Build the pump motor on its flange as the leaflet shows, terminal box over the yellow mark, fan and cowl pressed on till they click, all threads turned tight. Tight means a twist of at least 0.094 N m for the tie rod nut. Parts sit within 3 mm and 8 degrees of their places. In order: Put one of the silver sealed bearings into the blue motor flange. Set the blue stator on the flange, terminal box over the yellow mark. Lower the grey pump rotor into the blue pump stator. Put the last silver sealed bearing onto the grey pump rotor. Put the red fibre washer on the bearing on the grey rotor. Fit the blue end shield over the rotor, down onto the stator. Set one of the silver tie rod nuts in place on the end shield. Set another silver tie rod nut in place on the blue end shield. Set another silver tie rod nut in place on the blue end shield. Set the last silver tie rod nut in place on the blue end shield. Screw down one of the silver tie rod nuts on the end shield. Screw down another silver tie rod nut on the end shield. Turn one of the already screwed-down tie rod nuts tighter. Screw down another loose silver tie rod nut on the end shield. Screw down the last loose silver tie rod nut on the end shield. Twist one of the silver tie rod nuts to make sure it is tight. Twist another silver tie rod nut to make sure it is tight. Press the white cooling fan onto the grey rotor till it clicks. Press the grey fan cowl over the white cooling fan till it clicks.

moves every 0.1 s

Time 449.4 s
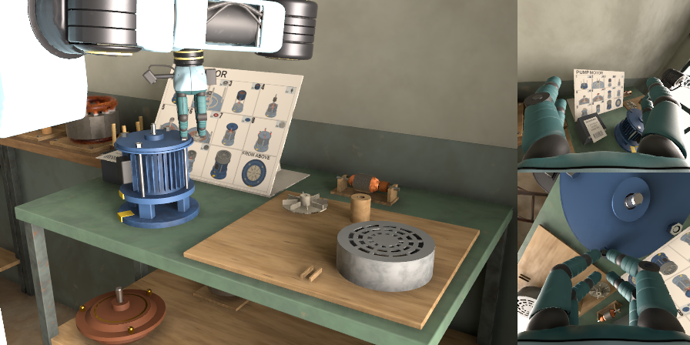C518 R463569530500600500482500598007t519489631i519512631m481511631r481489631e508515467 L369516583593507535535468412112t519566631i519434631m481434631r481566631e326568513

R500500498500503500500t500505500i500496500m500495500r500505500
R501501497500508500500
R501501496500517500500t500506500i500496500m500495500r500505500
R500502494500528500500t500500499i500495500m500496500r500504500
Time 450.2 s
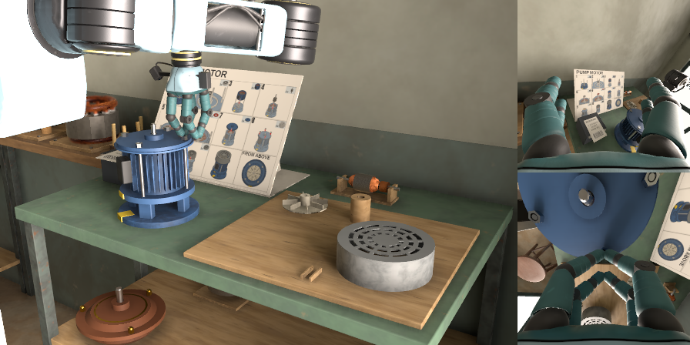C518 R462569527499600501550500586000t519494631i519508631m481506631r481494631e509516465 L369516583593507535535468412112t519566631i519434631m481434631r481566631e326568513

R492504490499573500500t500515492i500479488m500478487r500522487
R491504492499574500500m500479488
R490504495499574500500
R489504497499574500500
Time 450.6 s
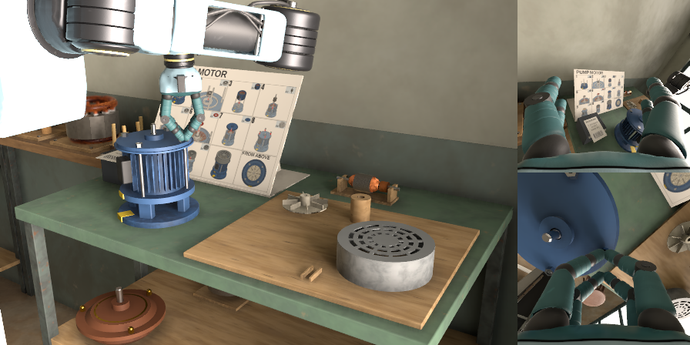C518 R458569525500600501600500506000t519495630i519508631m481505631r481495631e508518465 L369516583593507535535468412112t519566631i519434631m481434631r481566631e326568513

R489504499499574500500
R489504501499574500500
R491504503499573500500
R492504505499573501500
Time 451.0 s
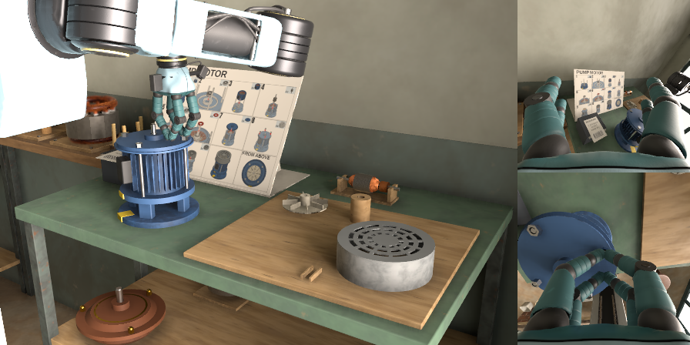C518 R455569526501600501568500427000t520495630i519508631m481505631r481495631e506521468 L369516583593507535535468412112t519566631i519434631m481434631r481566631e326568513

R494504507499574501500
R496504508500574501500
R498504508500574501500
R500504508500574501500
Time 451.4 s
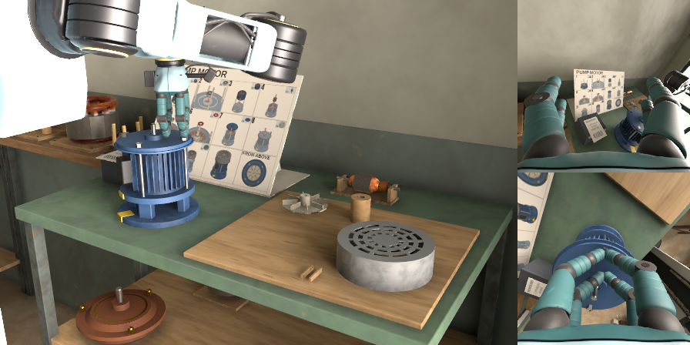C518 R454569530501600500487501401000t520494630i519508630m481505631r481495631e503523471 L369516583593507535535468412112t519566631i519434631m481434631r481566631e326568513

R503504508500574501500
R505504507500574501500
R507504506500574501500
R508504504500574501500
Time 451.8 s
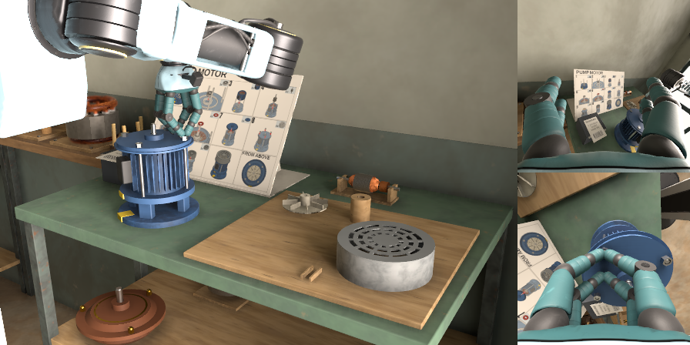C518 R456569533501600500415500447000t520494630i519508630m481505631r481495631e501526472 L369516583593507535535469412112t519566631i519434631m481434631r481566631e326568513

R510504502500574501500
R510504500501572501500
R509504498501563500500
R507504497501550500500
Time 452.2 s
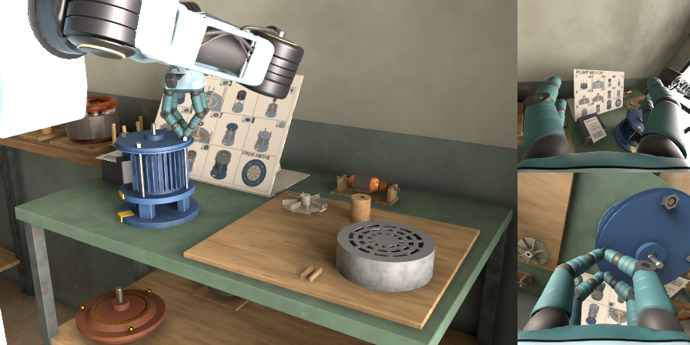C518 R460570533500600500403500525000t520494630i519508630m481505631r481495631e501528471 L369516583593507535535469412112t519566631i519434631m481434631r481566631e326568513

R504504498500531500500
hold
R500504499501505500500
hold
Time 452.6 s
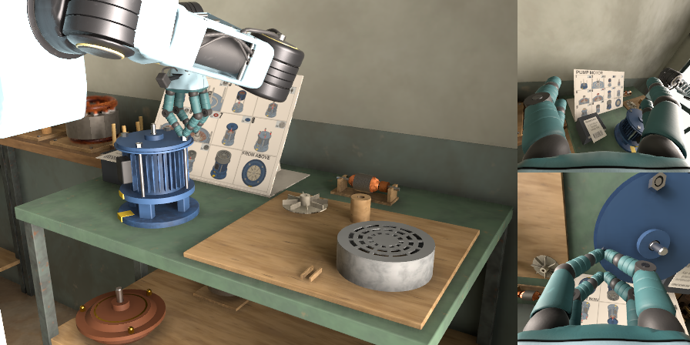C518 R461570533500600499410500543000t520494630i519508630m481505631r481495631e501529470 L369516583593507535535469412112t519566631i519434631m481434631r481566631e326568513

R500504499501501500500
hold
Rt499514493r500521488
R499502500500498500500t499510495i500485492m500485492r500515492
R499501500500496500500t499501499i500495498m500497498r500503498
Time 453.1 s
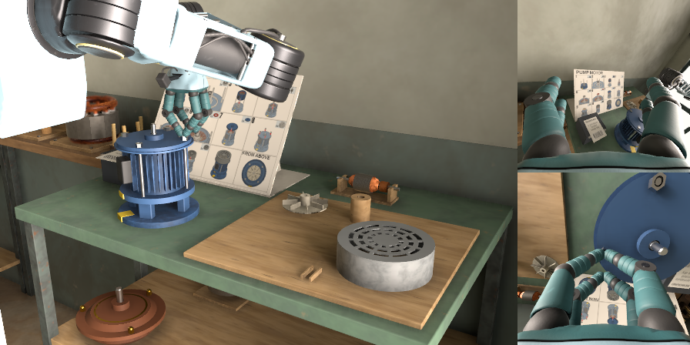C518 R461570533500600499409500542000t520494630i519508630m481506631r481495631e502530470 L369516583593507535535469412112t519566631i519434631m481434631r481566631e326568513

R498499500501491500500t499495500i500503500m500505500r500495500
R497497500501486500500t499494501i500504501m500506500r500494500
R496496500501476500500t499494501
R495496500500466500500t500497501
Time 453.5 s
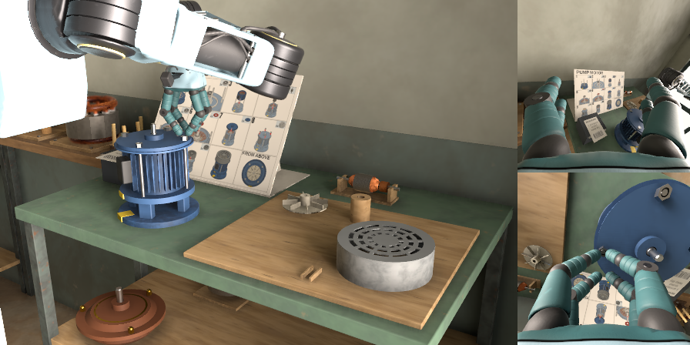C518 R459569533500600500403500523006t518488631i519511631m481511631r481489631e501529471 L369516583593507535535468412112t519566631i519434631m481434631r481566631e326568513

R492497499500452500500t500499500
R490498498500440500500
R490499496500433500500t500501500
R491500493500430500500
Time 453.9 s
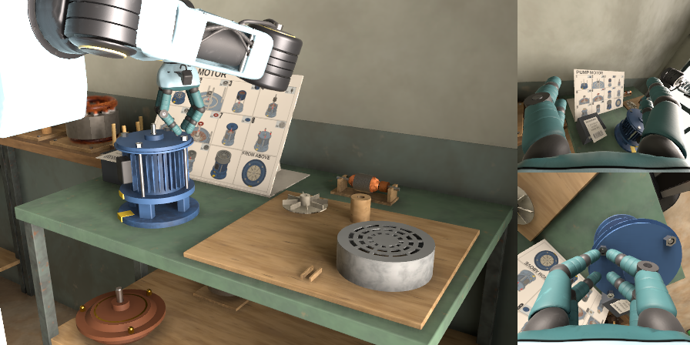C518 R457568533500600500407500464007t518488631i519511631m481512631r481488631e501526473 L369516583593507535535468412112t519566631i519434631m481434631r481566631e326568513

R492500491500429501500
R493499490500429501500
R495499488500429500500
R497499488500429500500
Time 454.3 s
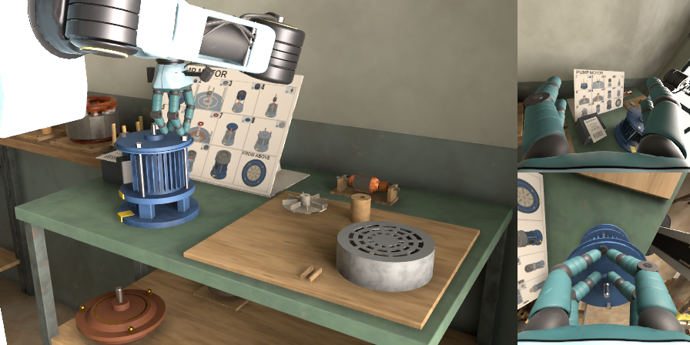C518 R454568530500600500476500403006t518489631i519511631m481512631r481488631e502523472 L369516583593507535535468412112t519566631i519434631m481434631r481566631e326568513

R500500487500429500500
R502500487500429500500
R505500488500429500500
R507500489500429500500
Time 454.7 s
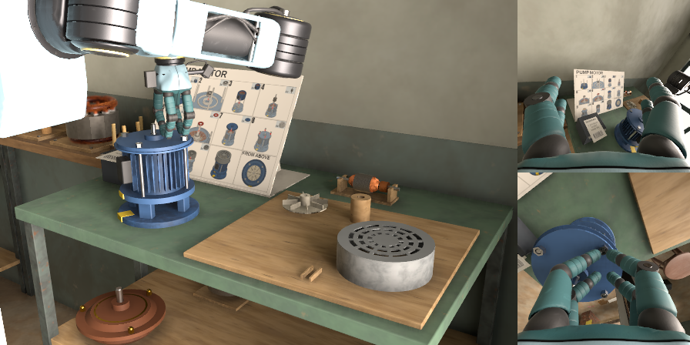C518 R455568526500600500558500419006t518489631i519511631m481512631r481488631e505521470 L369516583593507535535468412112t519566631i519434631m481434631r481566631e326568513

R508500491499429500500
R510499493499429500500
R511499495500429500500
R512500497500429500500
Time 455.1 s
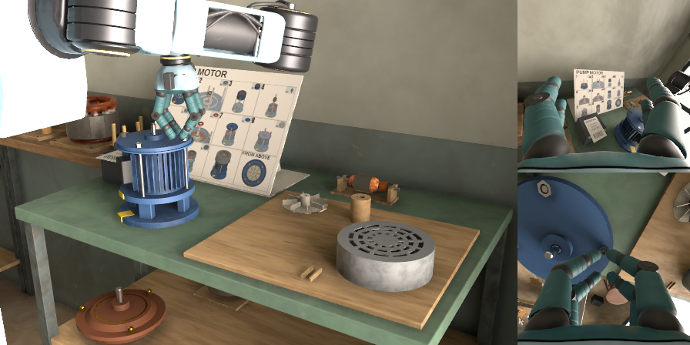C518 R457568524500600500598500480006t518489631i519511631m481512631r481488631e508519467 L369516583593507535535468412112t519566631i519434631m481434631r481566631e326568513

R511500500500429500500
R511500502500429500500
R510499504500429500500
R509499506500429500500
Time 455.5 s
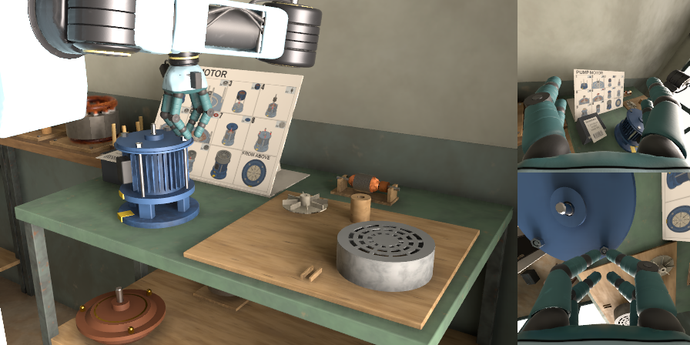C518 R462568525500600500573500569006t518489631i519511631m481512631r481488631e509517465 L369516583593507535535468412112t519566631i519434631m481434631r481566631e326568513

R507500508500428500500
R505501509500430500500
R502503508500439500500
R501503506500451500500
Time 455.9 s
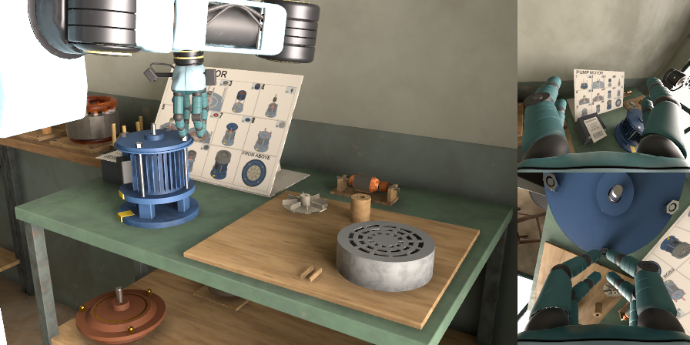C518 R463569528500600500509500600006t518489631i519511631m481512631r481488631e508515466 L369516583593507535535468412112t519566631i519434631m481434631r481566631e326568513

R500502503500470500500
R500501501500485500500
hold
hold
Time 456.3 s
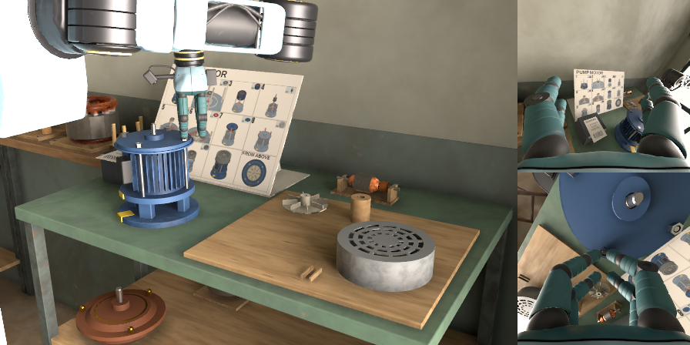C518 R463570530500600500482500598006t518489631i519511631m481512631r481488631e508515467 L369516583593507535535468412112t519566631i519434631m481434631r481566631e326568513

hold
R500501498500503500500t500505500i500495500m500496500r500505500
R500502497500508500500
R500503496500517500500t500505500i500495500m500496500
R500504494500528500500t500499499i500495499m500496500r500505500
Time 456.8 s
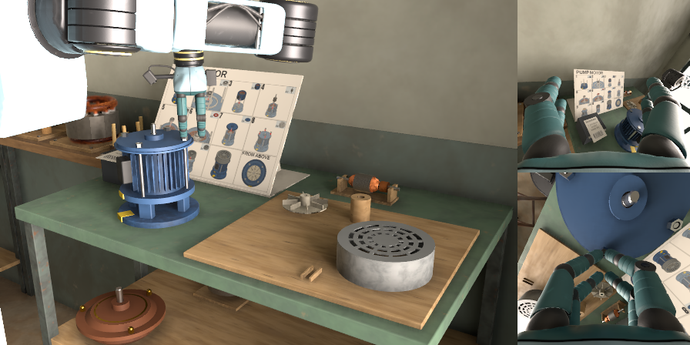C518 R463570529500600500490500600000t518492631i519509632m481508631r481493631e508515467 L369516583593507535535468412112t519566631i519434631m481434631r481566631e326568513

R500504491500545500500m500496500
R498505489500559500500t500509496i500485493m500488494r500513494
R497505488499569499500t500519491i500474484m500475484r500525483
R495504487499572499500t500525485i500465473m500466474r500534473
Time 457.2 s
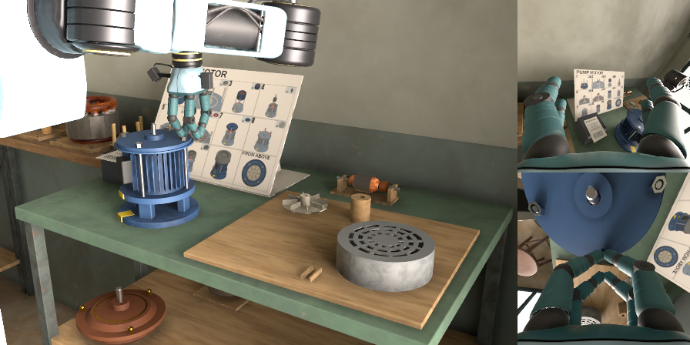C518 R462570527499600501550500587000t518493630i519507631m481506630r481495631e509517465 L369516583593507535535468412112t519566631i519434631m481434631r481566631e326568513

R492505489499573500500i500464473
R491505491499573500500
R490505493499573500500
R489505496499573500500
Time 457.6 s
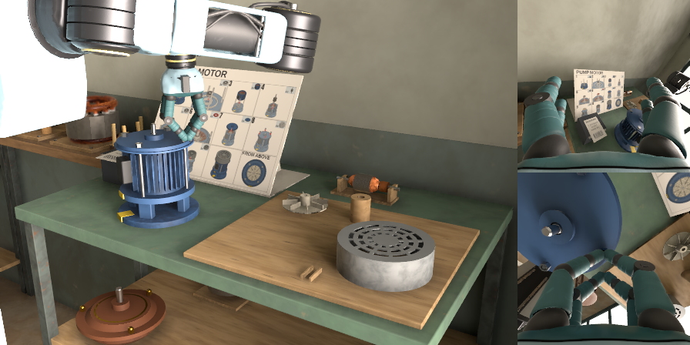C518 R459570525500600501598500518000t519493630i519507631m481505630r481496630e508519465 L369516583593507535535468412112t519566631i519434631m481434631r481566631e326568513

R489505498499574500500
R489505501499574501500
R490505503499573501500
R491505505499571501500
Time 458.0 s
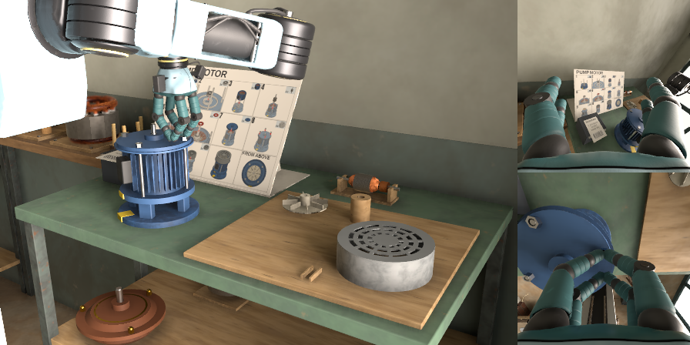C518 R456570526501600501576500435000t519493630i519507631m481505630r481496630e506522468 L369516583593507535535468412112t519566631i519434631m481434631r481566631e326568513

R493505505499562501500
R495505504499550501500
R497505502499531501500
R498505500500516501500
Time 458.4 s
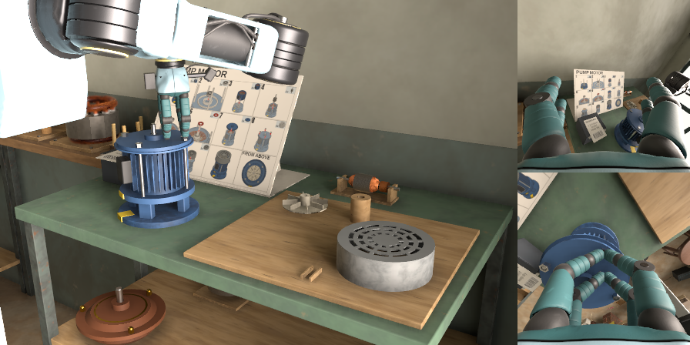C518 R454570528501600500524500403000t519493630i519507631m481505630r481496630e504524471 L369516583593507535535468412112t519566631i519434631m481434631r481566631e326568513

R498505498
hold
hold
R498506500499512502500
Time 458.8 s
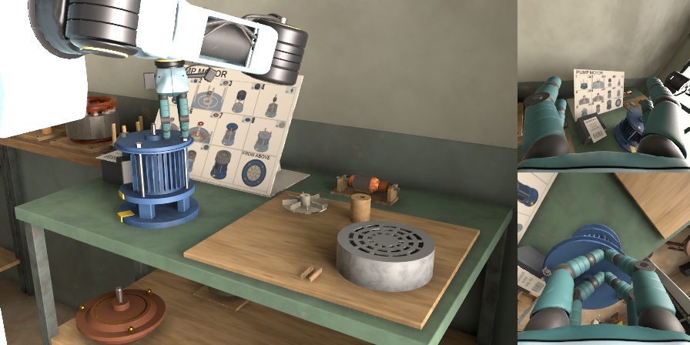C518 R454570528502600501519500402000t519493630i519507631m481505630r481496630e503524471 L369516583593507535535469412112t519566631i519434631m481434631r481566631e326568513

R498506502499525502500
R498506503499535502500
R499506504500537501500
R499506504500538501500
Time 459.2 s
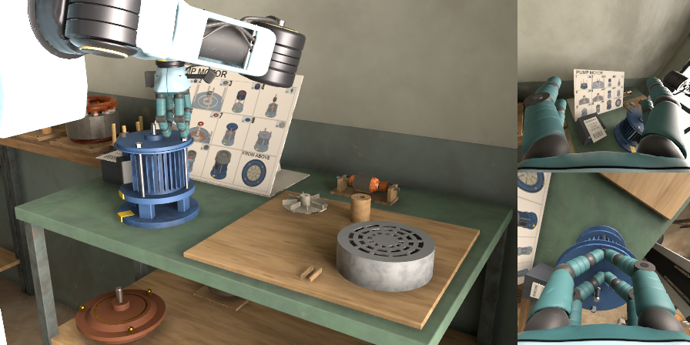C518 R454570530501600500485500401000t519493630i519507631m481505630r481496630e502525472 L369516583593507535535469412112t519566631i519434631m481434631r481566631e326568513

R500506504500538501500
R501506504500538501500
R501506504500536501500
R501506502501526501500
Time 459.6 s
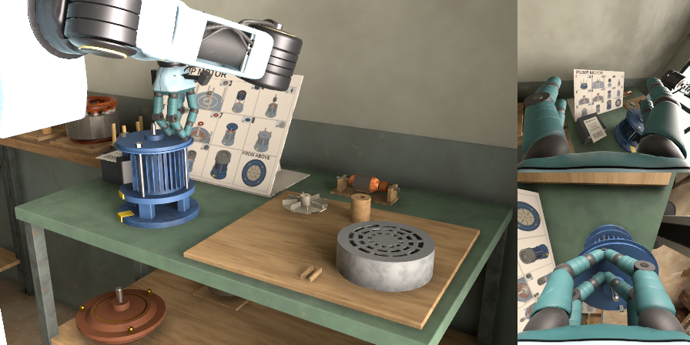C518 R455570531501600499444500417000t519493630i519507631m481505630r481496630e501526473 L369516583593507535535469412112t519566631i519434631m481434631r481566631e326568513

hold
hold
hold
R499506499500501502500
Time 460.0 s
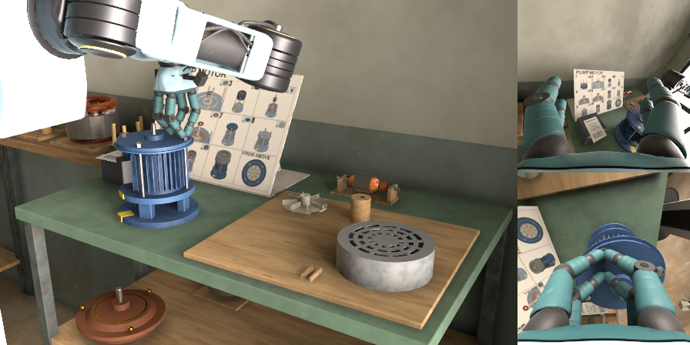C518 R455570532501600500435501424000t519493630i519507631m481505630r481496630e501526472 L369516583593507535535469412112t519566631i519434631m481434631r481566631e326568513

hold
hold
R500506501501512501500
R501506502501524501500
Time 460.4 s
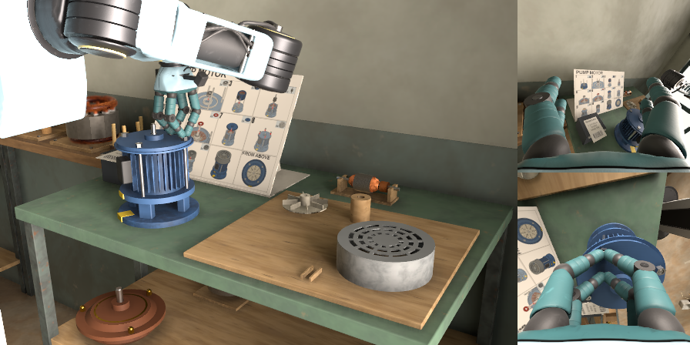C518 R455570532501600499432500426000t519493630i519507631m481505630r481496630e501527472 L369516583593507535535469412112t519566631i519434631m481434631r481566631e326568513

R502507502501532501500
R503507502500533501500
R502507502500524501500
hold
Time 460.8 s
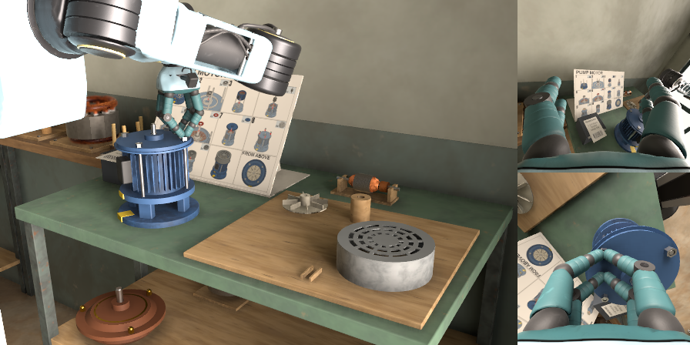C518 R457570533501600499411500454000t519493630i519507631m481505630r481496630e500528472 L369516583593507535535469412112t519566631i519434631m481434631r481566631e326568513

hold
hold
hold
R501506500501512500500
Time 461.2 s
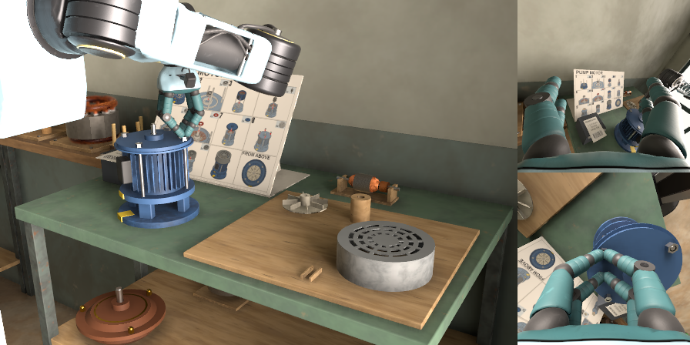C518 R457570533500600499410500457000t519493630i519507631m481505630r481496630e500528473 L369516583593507535535469412112t519566631i519434631m481434631r481566631e326568513

R503506501501524500500
R504506501501533500500
R505506501502533501500
R503506500502524501500
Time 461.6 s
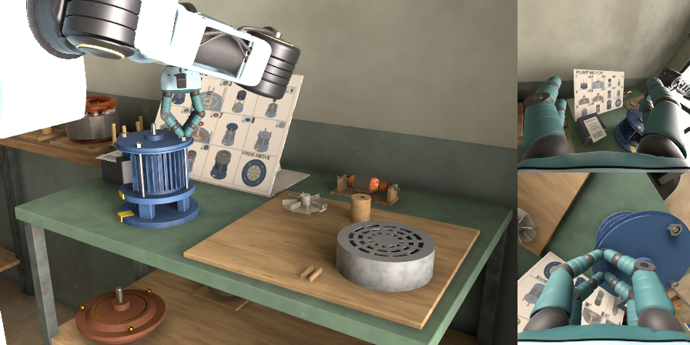C518 R458570533500600499401500487000t518493630i519507631m481505630r481496630e500529472 L369516583593507535535469412112t519566631i519434631m481434631r481566631e326568513

hold
hold
R500506500
hold
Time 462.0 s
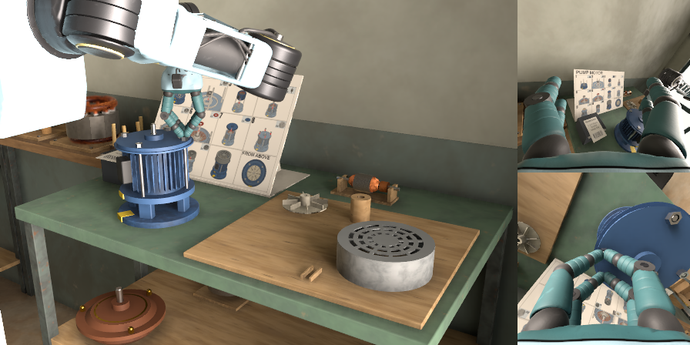C518 R458570533500600499400500498000t518493630i519507631m481505630r481496630e501530471 L369516583593507535535469412112t519566631i519434631m481434631r481566631e326568513

R500506500501502500500
R502506500501511500500e504494498
R503505500501522500500e505492498
R505505499501531500500e505495496
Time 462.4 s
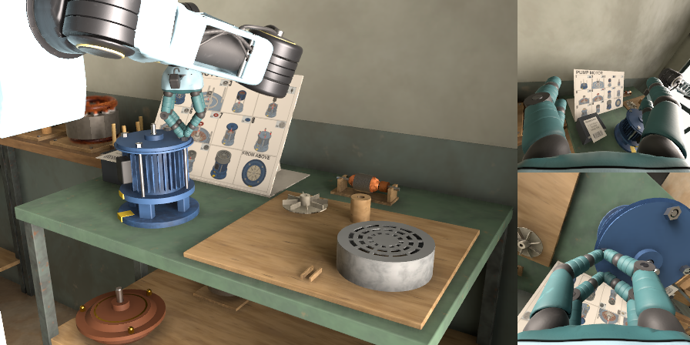C518 R459570533500600499400500508000t518493630i519507631m481505630r481496630e501528471 L369516583593507535535469412112t519566631i519434631m481434631r481566631e326568513

R505505499501533500500
R504505499501525500500
R503505500501514500500
hold
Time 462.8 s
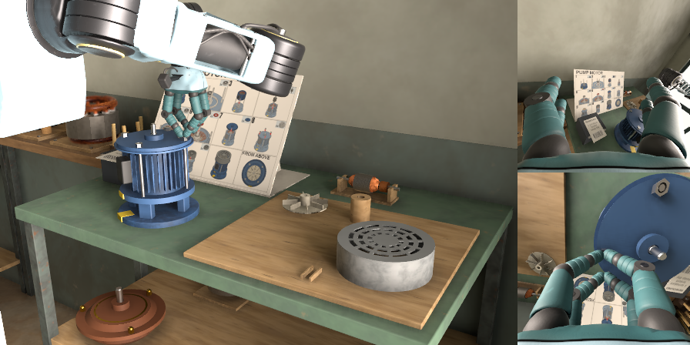C518 R460570533499600499407500537000t518493630i519507631m481505630r481496630e502528470 L369516583593507535535469412112t519566631i519434631m481434631r481566631e327568513

hold
hold
R503506499501518499500
R505507497501532499500
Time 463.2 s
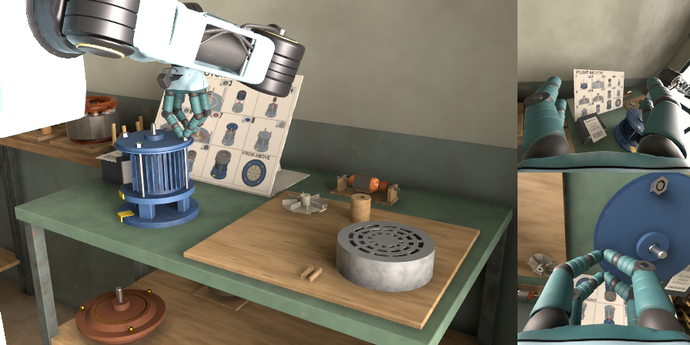C518 R460570533499600499409500542000t518493630i519507631m481505630r481496630e502528470 L369516583593507535535469412112t519566631i519434631m481434631r481566631e326568513

R505507497501531499500
hold
hold
hold
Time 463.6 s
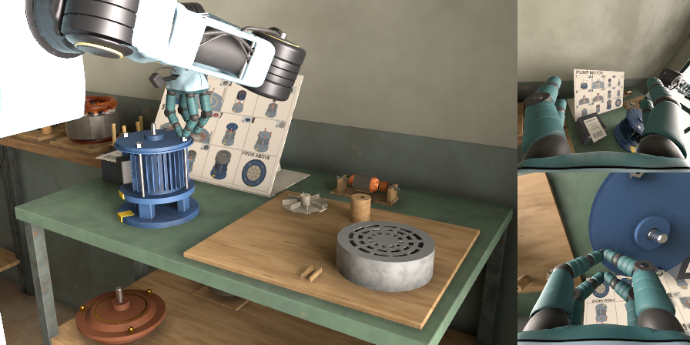C518 R461570532499600500423500564000t517493630i519507631m481505630r481496630e502529469 L369516583593507535535469412112t519566631i519434631m481434631r481566631e327568513

hold
R502504500500499500500t501523487i500466476m500470478r500530477
R501501501500497499500t501514493i500478487m500481488r500518488
R501498501501492499500t501501499i500496497m500498498r500501498
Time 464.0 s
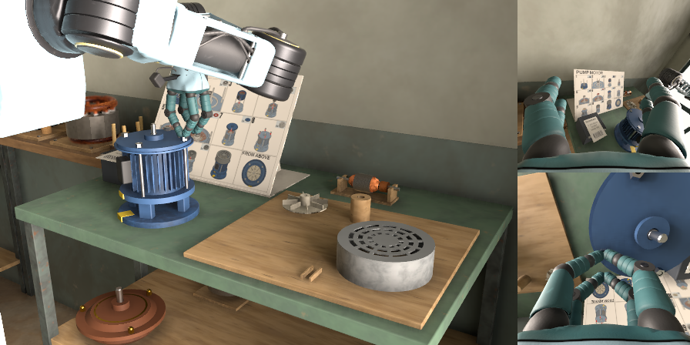C518 R461570532499600499423500564000t517493630i519507631m481505630r481496630e502529469 L369516583593507535535468412112t519566631i519434631m481434631r481566631e326568513

R500496501501486499500t501495501i500504500m500506501r500493501
R498495501501477500500t501495501i500505500
R495496501501466500500
R492497501501454500500
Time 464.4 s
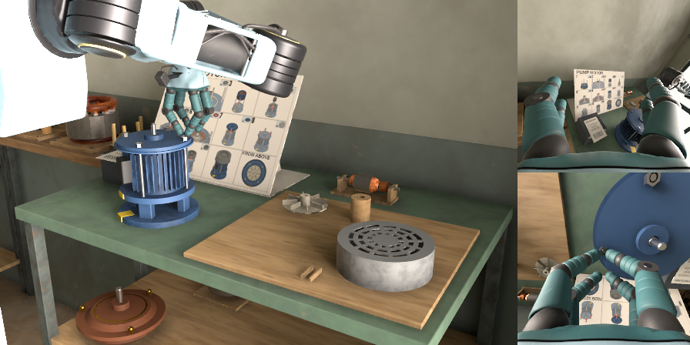C518 R461569533500600500409500542006t519489631i519511631m481510631r481490631e502527470 L369516583593507535535468412112t519566631i519434631m481434631r481566631e326568513

R491499500500444500500i500501500
R490499499500438500500
R490500497500436500500
R491500495500435500500
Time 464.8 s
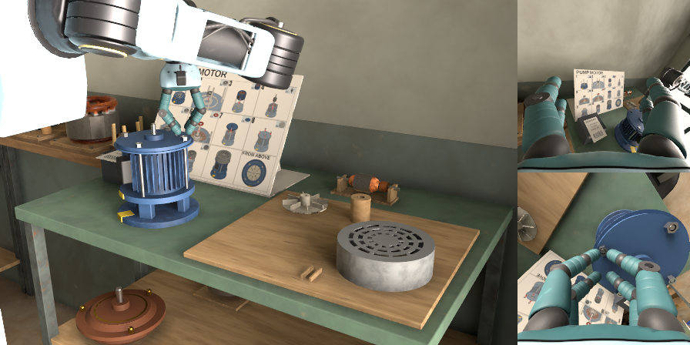C518 R457568533500600500404500473007t519488631i519512631m481511631r481489631e502525472 L369516583593507535535468412112t519566631i519434631m481434631r481566631e327568512

R491500493500435500500
R492500492500435500500
R494501491500436500500
R496503491500443500500
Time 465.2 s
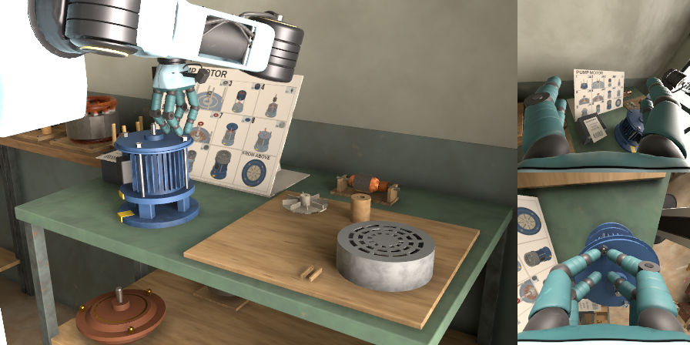C518 R454569531500600500450500413007t519488631i519512631m481511631r481489631e502523472 L369516583593507535535468412112t519566631i519434631m481434631r481566631e327568512

R498503491500453500500
R499502494500471501500
R500501496500486500500
R500500498500496500500
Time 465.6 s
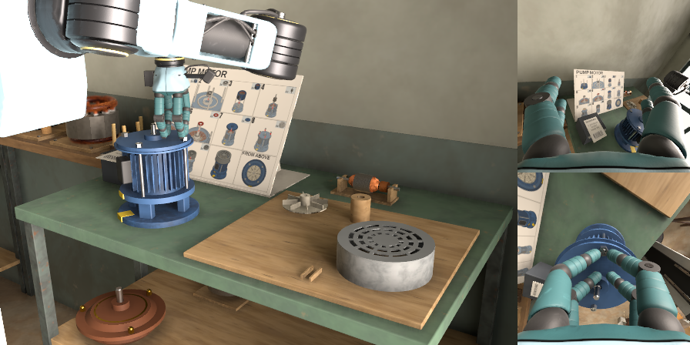C518 R454570529500600500491500400007t519488631i519512631m481511631r481489631e503522472 L369516583593507535535468412112t519566631i519434631m481434631r481566631e327568512

hold
hold
R501501499500503500500t500505500i500496500m500496500r500505500
R501502500500507500500m500495500
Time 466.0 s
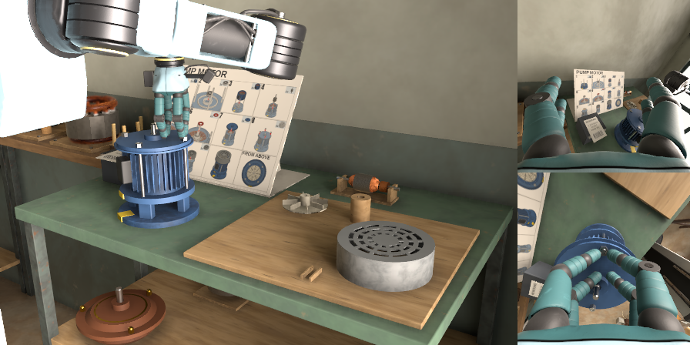C518 R454570529500600500491500400006t519489631i519511631m481511631r481490631e503522472 L369516583593507535535468412112t519566631i519434631m481434631r481566631e327568512

R501503501500514500500t500505500i500496500r500505500
R501504501500519500500t500505500i500496500m500495500r500504500
R501504500500516500500i500496500
Rt500502499i500499500m500498499r500503499
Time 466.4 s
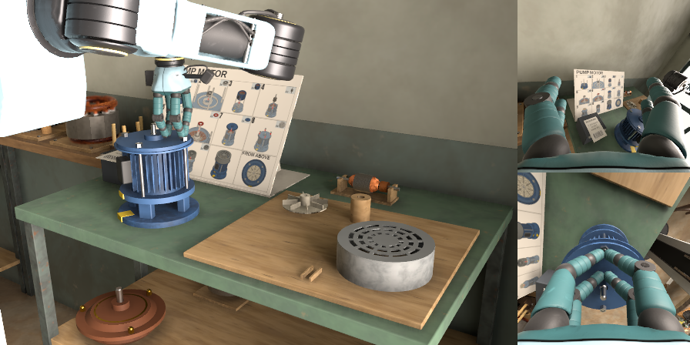C518 R454570530501600500474500404000t519494632i519508631m481507632r481493632e503522472 L369516583593507535535468412112t519566631i519434631m481434631r481566631e327568512

R501505498500503501500t500511494i500485492m500484491r500517491
Rt500520488i500473482m500471481r500530480
Rt500526483i500465474m500464472r500536471
R501505498500501501500m500465473r500535472
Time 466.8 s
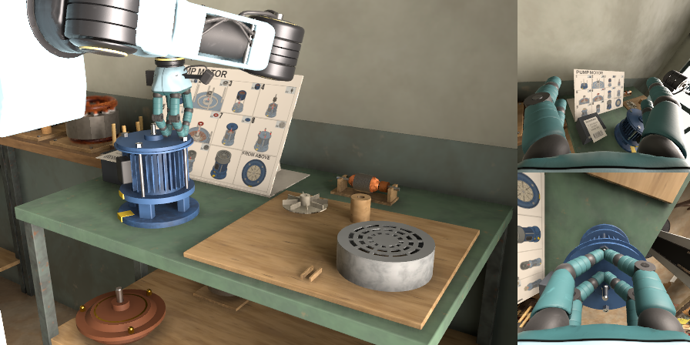C518 R454570530501600500471500404000t518494631i519507630m481505631r481495631e503523472 L369516583593507535535468412112t519566631i519434631m481434631r481566631e327568512

R501505499500510501500r500535473
R502507501500521501500
R503507502500530501500
R503507503500533501500
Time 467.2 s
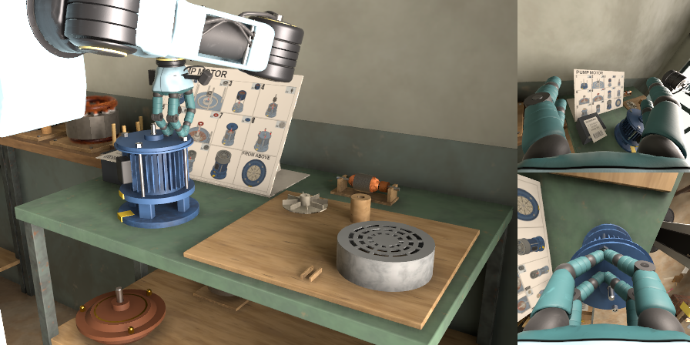C518 R454570531501600500454500411000t517494630i519506630m481505631r481495631e502523472 L369516583593507535535469412112t519566631i519434631m481434631r481566631e327568512

R503507501500526501500
hold
hold
hold
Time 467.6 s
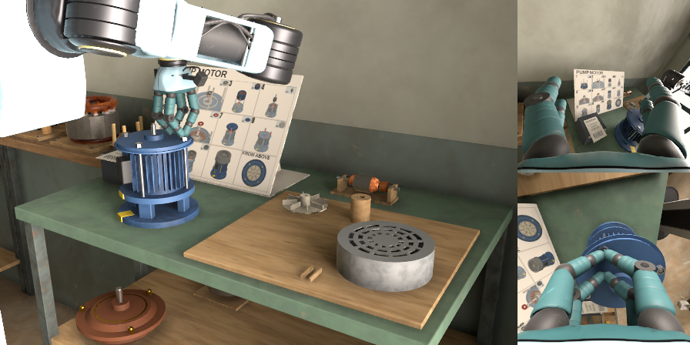C518 R455570532500600500435500424000t517494630i519506630m481505631r481495631e502524473 L369516583593507535535468412112t519566631i519434631m481434631r481566631e327568512

hold
R503506500500520501500
R505506501500536501500
R505506501500535501500
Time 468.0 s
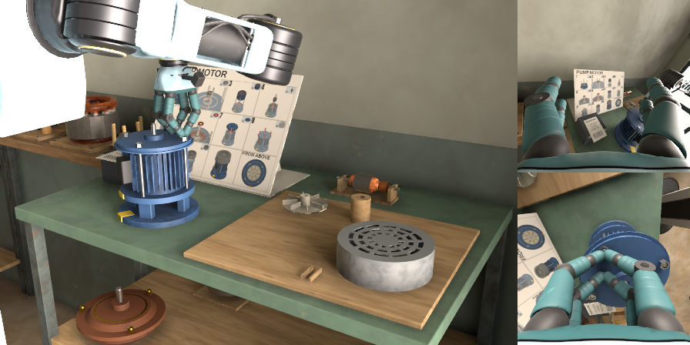C518 R455570533500600500427500431000t517494630i519507630m481505631r481495631e502524473 L369516583593507535535468412112t519566631i519434631m481434631r481566631e327568512

hold
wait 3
R500505498t502522486i500468478m500469477r500532476
R500503498t501512494i500481490m500482489r500518489
R500500498t501499499i500499498m500500498r500500498
